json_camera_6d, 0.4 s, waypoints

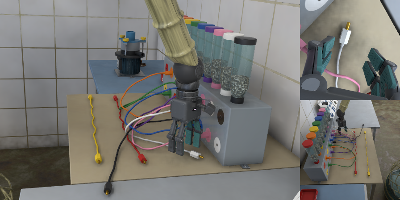R 104 134 1076, -2 96 29, -68 20 -71, 70. Base. Camera 503, 5 -95 -32
{"arm": {"position": [0.104, 0.134, 1.076], "rotation": [0.734, 0.208, -0.647, -0.679, 0.198, -0.707], "gripper": 0.070}, "base": [0.000, 0.000, 0.000]}

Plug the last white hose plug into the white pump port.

{"arm": {"position": [0.112, 0.131, 1.087], "rotation": [0.715, 0.264, -0.647, -0.697, 0.196, -0.690], "gripper": 0.028}, "base": [0.000, 0.000, 0.000]}
